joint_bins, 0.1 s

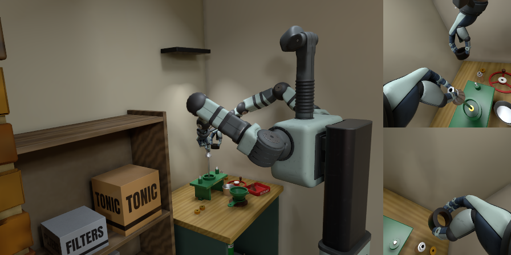R joints 126 15 27 76 15 -15 -9, 668 -134 241, -1 27 -96, 100 1 -1, 45, tips 13 12 104, 21 69 106, 6 70 105, -8 37 47. L joints 123 17 55 89 32 -6 -22, 589 2 252, -8 -26 -96, -96 29 -1, 3, tips 14 -29 104, 14 -52 105, 6 -38 52, -8 -36 47. Torso joints 760. Base. Camera -462 957 639, 76 -62 -18, -64 -77 -5

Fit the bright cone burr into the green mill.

128 128 128 128 128 128 128 95 128 128 128 128 128 128 128 128 128 128 128 128 127 128 128 128 128 129 128 0 128 128 128 128 128 128 128 128 128 128 128 128 128 128 128 128
